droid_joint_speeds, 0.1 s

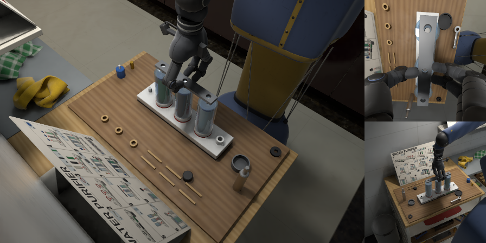R joints 135 24 -124 122 -58 27 8, 625 -67 199, 0 0 -100, -100 8 0, 25, tips 0 -25 158, 15 23 160, -15 23 160. Torso joints 575. Camera 1069 230 760, -48 -32 -82, -60 80 4

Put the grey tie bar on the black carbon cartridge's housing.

[-0.02, 0.00, 0.00, 0.00, 0.01, -0.03, 0.00, 0.93, 0.000, 0.000, 0.000, 0.000, 0.000, 0.000, 0.000, 0.000, 0.000, 0.000]
